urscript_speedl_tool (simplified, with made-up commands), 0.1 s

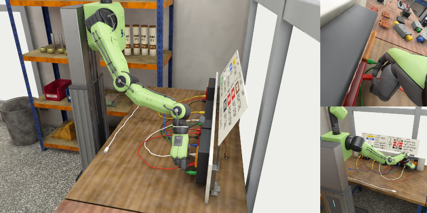R 105 662 814, 24 97 5, -35 14 -93, 0, tips 15 39 106, 20 53 107, 7 45 63, -10 43 55. Base. Camera 697, 0 44 90, 100 0 0

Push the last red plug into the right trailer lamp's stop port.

speedl(in_tool([0.000, 0.000, 0.000, 0.00, 0.00, 0.00]), a=5)
rq_move(255)
set_thumb([0.000, 0.000, 0.000])
set_index([0.000, 0.000, 0.000])
set_middle([0.000, 0.000, 0.000])
set_ring([0.000, 0.000, 0.000])
set_base([0.000, 0.000, 0.00])
